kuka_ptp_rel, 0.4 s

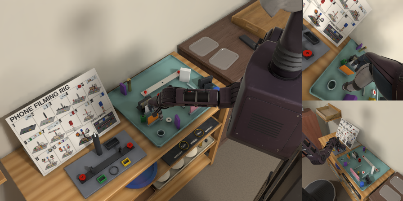R joints 6 17 -24 88 -9 -68 51, 446 -187 152, -10 -3 -99, 91 -41 -8, 35, tips 12 7 105, 15 73 107, 3 37 75, -8 34 55, -18 32 50. Torso joints 925. Base. Camera 80 535 1184, 31 -57 -76, -88 -47 -1

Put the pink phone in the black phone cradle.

GRIP(80.6)
SET_thumb({thumb_x 0.9, thumb_y -8.6, thumb_z -1.6})
SET_index({index_x 3.4, index_y 9.0, index_z -2.3})
SET_middle({middle_x 1.6, middle_y 36.4, middle_z 13.2})
